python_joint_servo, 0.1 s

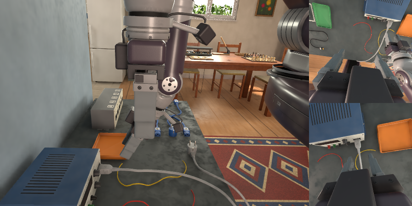R joints 4 34 44 99 -6 -24 0, 465 -209 113, 46 1 -89, 3 -100 0, 47. L joints -32 25 16 93 0 45 32, 412 -35 299, 0 0 -100, 0 -100 0, 94. Torso joints 776. Camera 407 274 444, -2 -93 -37, -100 1 4
right.servo_j([0.072, 0.594, 0.762, 1.728, -0.110, -0.419, 0.008])
right.gripper.move(0.047)
left.servo_j([-0.566, 0.439, 0.284, 1.626, 0.000, 0.793, 0.566])
left.gripper.move(0.094)
torso.move(0.776)

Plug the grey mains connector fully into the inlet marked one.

right.servo_j([0.070, 0.608, 0.759, 1.714, -0.108, -0.416, 0.008])
